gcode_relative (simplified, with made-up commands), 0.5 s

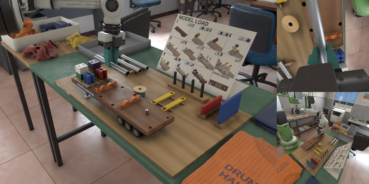R 724 -17 180, -11 4 -99, -95 31 11, 21. Base. Camera -16 -607 606, 73 46 -51, 52 -85 -2

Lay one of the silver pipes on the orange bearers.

G91 G1 X-71.5 Y-43.2 Z-44.9 A1.1 B2.3 C0.1 S0.5
